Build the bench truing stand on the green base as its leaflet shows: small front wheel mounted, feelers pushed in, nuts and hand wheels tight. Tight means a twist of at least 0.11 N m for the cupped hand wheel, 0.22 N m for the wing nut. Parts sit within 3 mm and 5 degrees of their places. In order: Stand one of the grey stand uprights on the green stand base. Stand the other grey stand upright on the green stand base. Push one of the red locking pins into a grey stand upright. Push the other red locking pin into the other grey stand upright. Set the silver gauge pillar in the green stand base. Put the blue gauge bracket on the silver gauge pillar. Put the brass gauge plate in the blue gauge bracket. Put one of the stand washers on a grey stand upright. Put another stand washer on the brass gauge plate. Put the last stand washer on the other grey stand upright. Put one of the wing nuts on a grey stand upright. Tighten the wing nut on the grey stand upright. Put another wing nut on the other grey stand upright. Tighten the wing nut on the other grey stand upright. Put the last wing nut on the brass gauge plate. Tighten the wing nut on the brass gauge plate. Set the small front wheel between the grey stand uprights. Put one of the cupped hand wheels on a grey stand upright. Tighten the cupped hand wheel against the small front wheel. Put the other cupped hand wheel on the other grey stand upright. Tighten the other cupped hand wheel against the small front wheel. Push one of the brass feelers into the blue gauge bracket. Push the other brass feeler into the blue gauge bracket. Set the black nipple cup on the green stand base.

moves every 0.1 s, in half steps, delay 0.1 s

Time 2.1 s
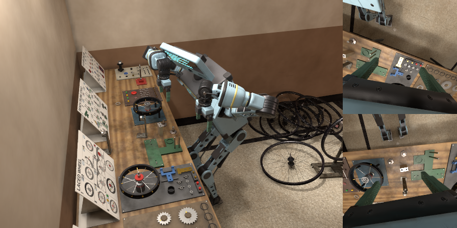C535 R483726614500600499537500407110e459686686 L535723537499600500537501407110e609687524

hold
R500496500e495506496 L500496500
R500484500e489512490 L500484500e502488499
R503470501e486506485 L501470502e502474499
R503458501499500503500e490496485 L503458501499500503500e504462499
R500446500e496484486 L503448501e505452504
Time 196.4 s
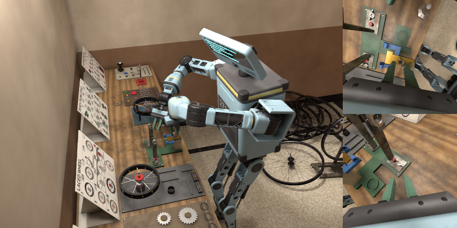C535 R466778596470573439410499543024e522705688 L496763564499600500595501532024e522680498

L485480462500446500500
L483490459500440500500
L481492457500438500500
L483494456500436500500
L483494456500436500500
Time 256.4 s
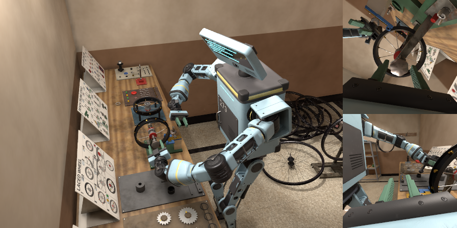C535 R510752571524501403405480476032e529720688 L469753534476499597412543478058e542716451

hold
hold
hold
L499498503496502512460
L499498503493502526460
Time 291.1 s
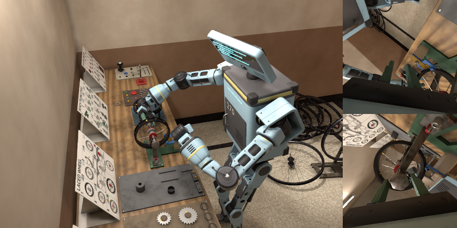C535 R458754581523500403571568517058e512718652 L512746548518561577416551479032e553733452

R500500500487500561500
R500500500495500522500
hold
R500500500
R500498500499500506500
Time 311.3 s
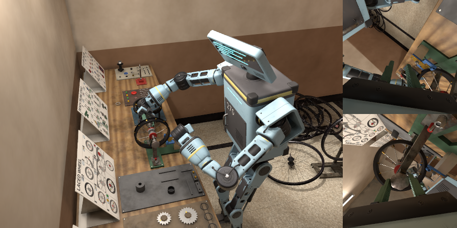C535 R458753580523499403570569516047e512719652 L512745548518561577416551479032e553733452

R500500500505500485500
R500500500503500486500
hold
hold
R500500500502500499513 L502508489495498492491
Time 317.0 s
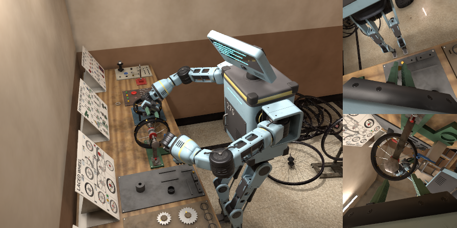C535 R464750592523500403576563518060e518715665 L517766510550585518475534410011e545706448

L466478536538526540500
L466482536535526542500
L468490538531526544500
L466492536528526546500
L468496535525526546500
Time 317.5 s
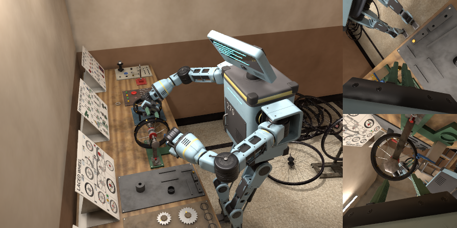C535 R464750592523500403576563518060e518715665 L508760520522589539439544434011e549707444

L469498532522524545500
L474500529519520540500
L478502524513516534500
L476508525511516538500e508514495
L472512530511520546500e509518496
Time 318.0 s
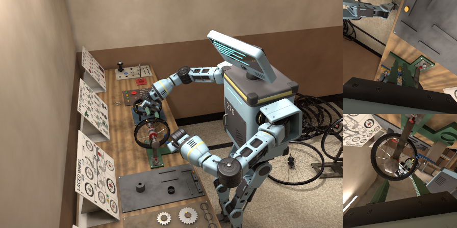C535 R464750592523500403576563518060e518715665 L500760528497585553413524456011e552713441

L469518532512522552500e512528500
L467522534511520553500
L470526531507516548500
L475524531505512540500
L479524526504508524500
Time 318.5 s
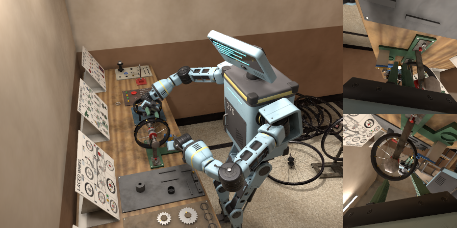C535 R464750592523500403576563518060e518715664 L492765537471573562405485474011e554720442

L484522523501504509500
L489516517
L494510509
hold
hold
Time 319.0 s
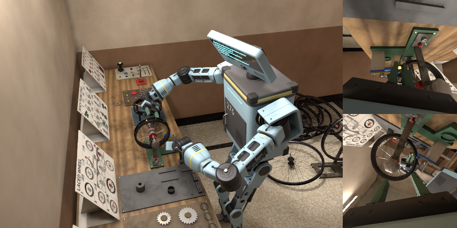C535 R464750592523500403576563518060e518715664 L488770542466569564406474477011e553724446

hold
hold
hold
L501496502511502502500
L502490503520506506500
L501488502528508506500
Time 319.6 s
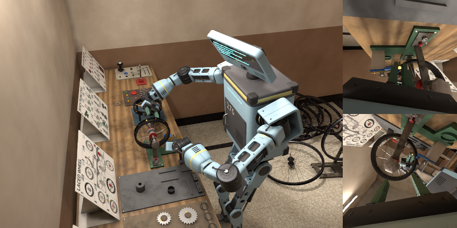C535 R464750593523500403576563518060e518715664 L488769542466565568406475477011e553725446

L499484506533510507500
L499482506536510508500
L499480503536508508500
L499480503535508510500
L502482503535508510500
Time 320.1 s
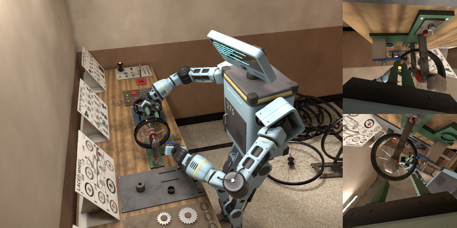C535 R464750592523500403576563518060e518715664 L488765543468542585406475477011e561735444

L501482502536510508500
L500480500536510508500
L501480502535508510500
L501482502535508510500
L500482500534508511500
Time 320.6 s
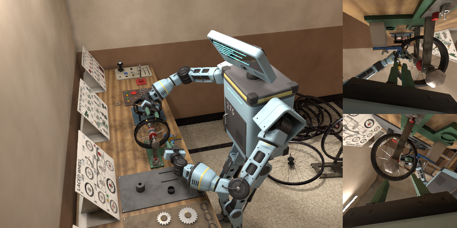C535 R464750592523500403576563518060e518715665 L488760543473506596406474476011e570751453

L501484497527508516500e502524539
L501490497514506525500e496512524
L500496500499502532500
L498500501491500534500
L498498501491500537500
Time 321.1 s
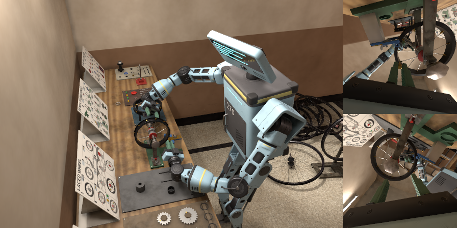C535 R464750592523500403576563518060e518715665 L488757542480488597411461477011e571758462

L497500499492500536500
L498502501491498534500
L499500498491498534500
L500498500492500536500
L498500501492500536500e494496502
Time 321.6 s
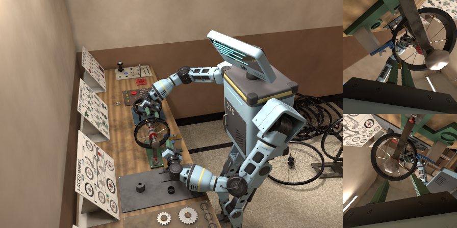C535 R464750592523500403576563518060e518715665 L487757542483491598432429481011e570758465

L498498501491500534500
L499500498491500534500
L499502498492500532500
L500510500494500520500
L500514500498500508500
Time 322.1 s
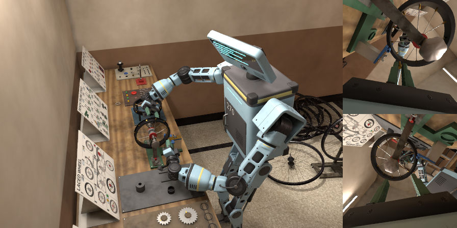C535 R464750592523500403576563518060e518715665 L487757542485493599456411487011e569758466

L500518500
L500518500
L500518500
L498518501
L499516503
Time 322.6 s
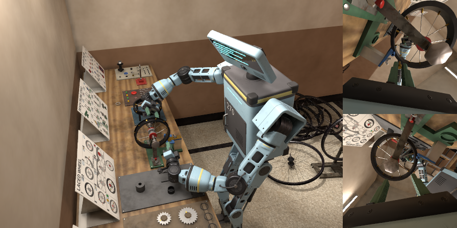C535 R464750592523500403576563518060e518715665 L487761542485494599459410488011e569759467

L500516500
L500518500
L500518500
L500518500
L500516500
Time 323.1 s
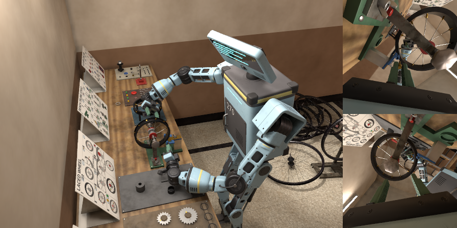C535 R464750592523500403576563518060e518715665 L487766542485494599459410488011e569760470

hold
L500504500
hold
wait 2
L499500503498500501500
L498502508
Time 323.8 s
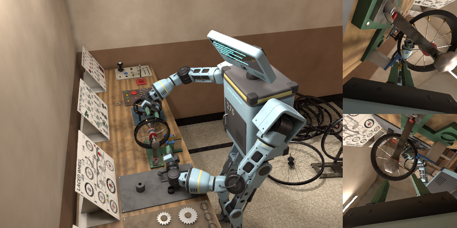C535 R464750592523500403576563518060e518715665 L487768542485494599459410488011e569760470

L498502511
L497502509
L497500509
L497500509
L499500510
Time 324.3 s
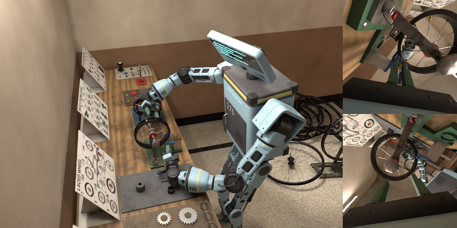C535 R464750592523500403576563518060e518715665 L486769545485494599459409489011e568760472

L499500510
L498500511e493494500
L497500509e490494499
L498500508497502499500e495496503
L499500510e497500507
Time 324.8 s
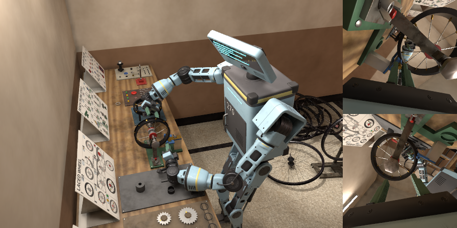C535 R464750592523500403576563518060e518715665 L486769547485494599459409489011e567759473

L498500511500500500500e497500507
L498500511
L497500509
L497500509
L498500508
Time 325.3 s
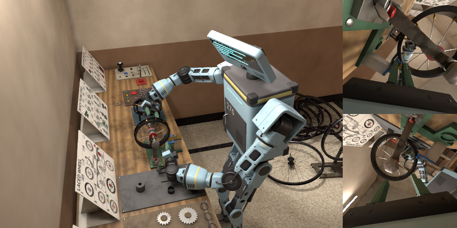C535 R464750592523500403576563518060e518715665 L485769550486495599459409489011e566759475

hold
hold
L498500501
hold
hold
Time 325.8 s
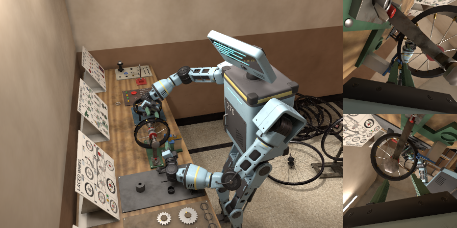C535 R464750592523500403576563518060e518715665 L485769550486495599459409489011e566759475

hold
L500500500
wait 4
R506484491502502506463 L500500500500500500510
R511466481503504512500 L501500497
R518444469506508520500 L503500479
R524432460510510527500 L507500460
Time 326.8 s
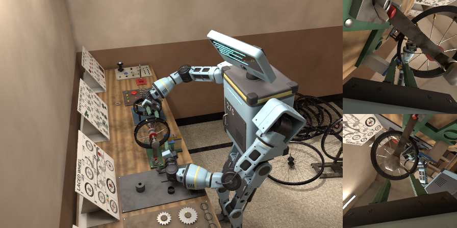C535 R465746590522502402573566517044e519712668 L485769550486495599459409489021e566759475

R530418454511512531500 L516490444
R532416450512512533500 L525476436
R534418446514512536500 L537456433e540496430
R535422444516512540500 L547440433
R539432436520512542500 L552434430500500500500
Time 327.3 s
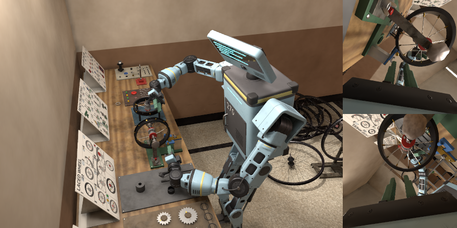C535 R473725578508517402553583518023e528700679 L491763535486495599459409489021e573759463

R542444432524510544500e502444503 L555440431
R539460439522508541500 L550452438
R533474445521506536500 L543462445
R530484451519506533500 L538470451e538482456
R524490463516504525500 L529478464
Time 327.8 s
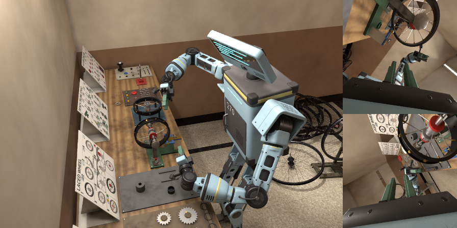C535 R483712563491533406523592531023e528686680 L504749520485495599459409490021e588756446

R515498476511502517500e491452479 L520488475
R510502482508502512500e492464481 L515492483
R509502485508502509500e493458478 L512492482
R509504485509502511500e494446473 L512494482
R508502483509502511500e497442473 L514494481
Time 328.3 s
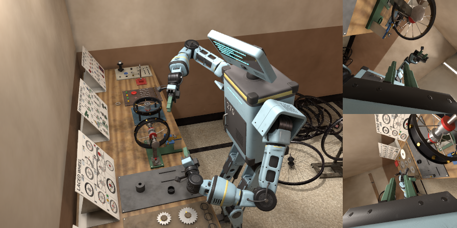C535 R489711554481542411506591542023e526671674 L511745511486495599459409490021e594753440

R512500482509500511500e496448469 L514492481
R515504483508498509500 L515492483
R512504482507500510500 L515492483
R516516473516502518500e465556490 L523494473
R526522456524502530500e450552464 L534490456e539498486
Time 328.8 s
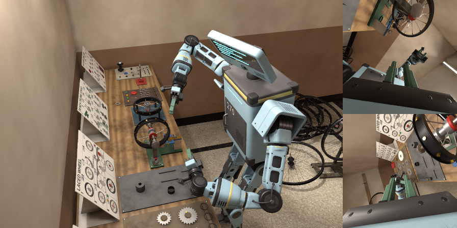C535 R492712549477547415497587549023e524665668 L515743506486495599459409489021e598751436

R535532444530502535500e441528431 L540490445e548500490
R539546436533500536500e436502399 L547492440e552502495
R542560437536498536500e437492371 L549498437500500500500e554500495
R542572439536498534500e446494356 L555510431e558508505
R541578442536496529500e459498345 L558514428e558514515
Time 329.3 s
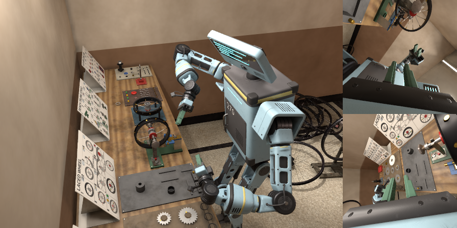C535 R502723535460559430473566571023e508670646 L526741492485495599459409490021e611750434

R537586447535496525500e472510348 L550516441e545510514
R533590455533496521500e486522354 L532512462e525508510
R530592459529496519500e498530365 L514504481e509506506
R528598463528496517500e506542374
R528596463527496516500e516548382
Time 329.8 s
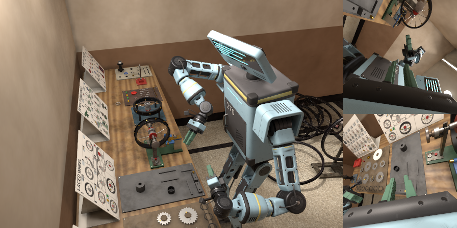C535 R512747521447567448458533585023e502674606 L537744479486495599459409490021e621753437

R529596464528496513500e523552389
R526590466528496513500e528552400
R522578471522496512500e532550417 L500500500
R516552480514498507500
R510530489509498503500
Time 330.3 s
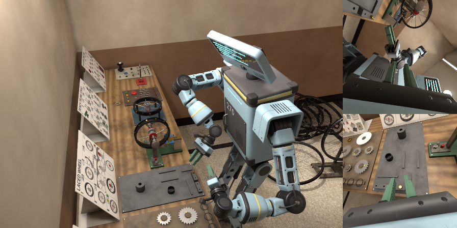C535 R518769512440570462453508588023e509688578 L537744479486495599459409490021e621753437

R504516495
R501508497501500502500e498520501
Re496524508
Re495520510
hold
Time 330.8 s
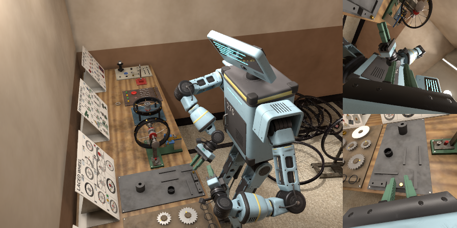C535 R520776510438570465452501588023e510694575 L537744479486495599459409490021e621753437

hold
R502500499
hold
hold
R500502500
R502518499503500501500
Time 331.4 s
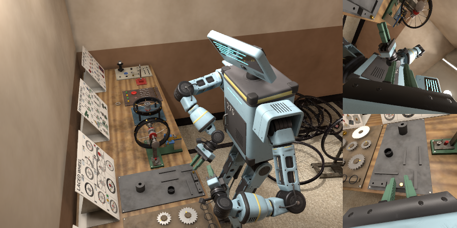C535 R520776509438570465452501588023e510695576 L537744479486495599459409490021e621753437

R503534498
R503538498
R502532499
R502520499
hold
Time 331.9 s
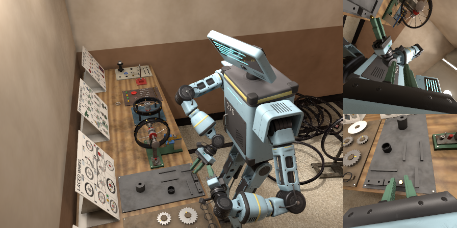C535 R521782509438571466452500588023e511701574 L537744479486495599459409490021e621753437

hold
R500500500500500500477
hold
hold
hold
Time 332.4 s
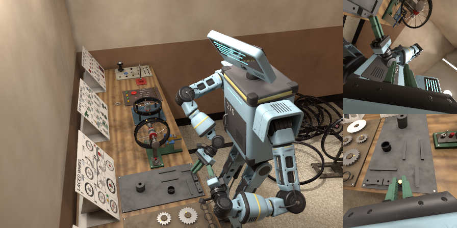C535 R521784509438570466452500588012e512701574 L537744479486495599460409490021e621753437

hold
hold
R500478500
R500452500e494464506
R498432501e492448510
R497420502499502498500e489444517
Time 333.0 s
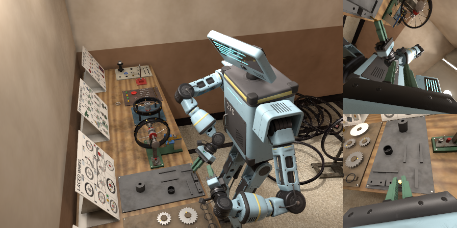C535 R521777509438571466452500587011e511698575 L537743479486495599460409490021e621753437

R496406505e488436525
R496394505496502498500e489430531
R493388507494504499500e492428536
R492390510493504497500e492432543
R488394522487508492500e487442564
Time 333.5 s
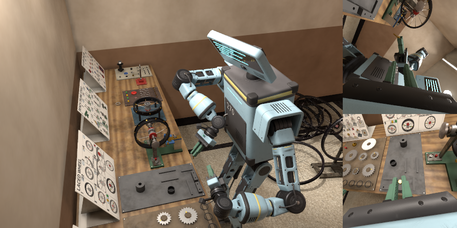C535 R520750511438571465454504588011e508680582 L537744479486495599460409490021e621753437

R479406538480514484500e480460587
R469428554467522476500e474484617
R461452568460526469500e474512639
R456468579456528466500e480532656
R457480583458530465500e495544661
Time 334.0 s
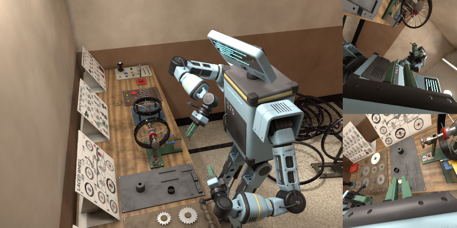C535 R512729524447572456474536590011e502672609 L537744479486495599459409490021e621753437

R454486587460530464500e516546664
R450492592462528460500e536546668
R450498592464526459500e554546659
R452500594465526461500e571542645
R452500594466528460500e583532630
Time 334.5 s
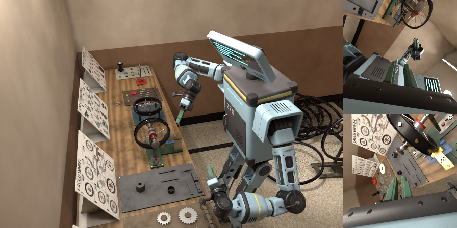C535 R501727546459571443512566574011e508685653 L537744479486495599459409490021e621753437

R450506595469528456500e587528611
R453512588469526453500e581522588
R457518583471526452500
R459526580473526451500
R463536575474524453500
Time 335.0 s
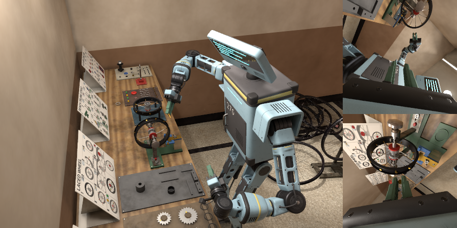C535 R487729570472567431557569545011e529692681 L537744479486495599459409490021e621753437

R470562560479520461500
R478588543486514471500
R488604525491508482500
R494608513495504492500
R498602504498502494500
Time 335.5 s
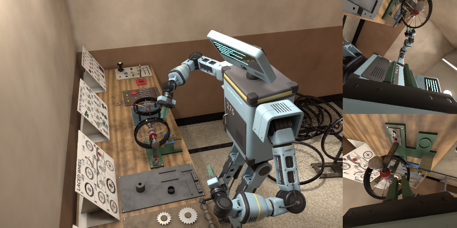C535 R479751585482562424583552522011e537699686 L537744479486495599459409490021e621753437

R497588499499502496500
R498564489e479518483
R497540481
R496518483
R500510493
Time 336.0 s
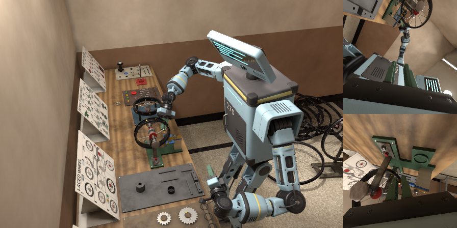C535 R478769583483562423584550521011e532705682 L537744479486495599459409490021e621753437

hold
R500500500
hold
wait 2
R501498497498502501500
R500498493496502501500
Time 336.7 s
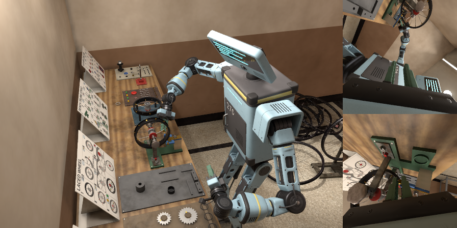C535 R478769582482562423584550521011e531706681 L537744479486495599460409490021e621753437

R501498490496502501500
R500498488
R501498487
R502500489
R504500488
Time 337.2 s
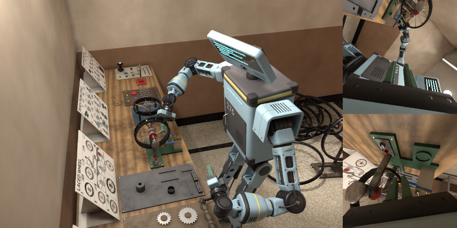C535 R479769579481560422584551519011e531706681 L537744479486495599459409490021e621753437

R502500489
R502500489
R502500489
R502498489
R502498489
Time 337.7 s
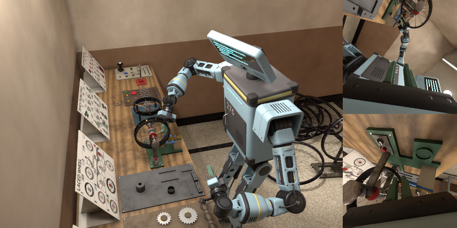C535 R479769576481560422584551519011e529706679 L537744479486495599460409490021e621753437

R502500489
R503500486
R502500489
hold
R501498497
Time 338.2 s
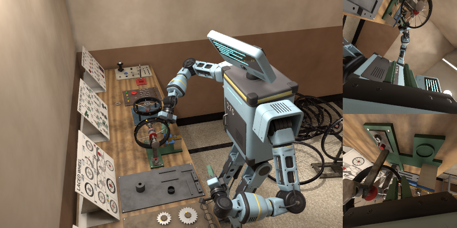C535 R480769574481560422584551519011e527706678 L537744479486495599460409490021e621753437

hold
hold
R501498497500500500510
hold
hold
hold
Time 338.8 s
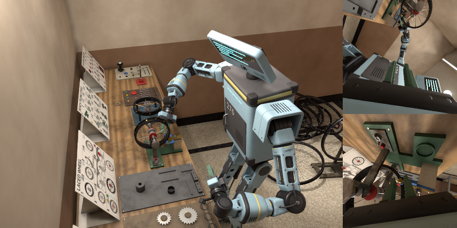C535 R480769573481560422584551519021e527706678 L537744479486495599460409490021e621753437

R501496509
R505482526
R508466538
R509446535499498503500
R505426523501496504500
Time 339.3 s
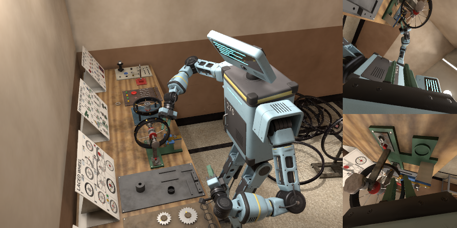C535 R481765578481560422584551518021e531704681 L537744479486495599459409490021e621753437

R502406506502496503500
R502396492503496505500
R508396483505492508500
R517402472508484516533
R531420456513474527500e477468484
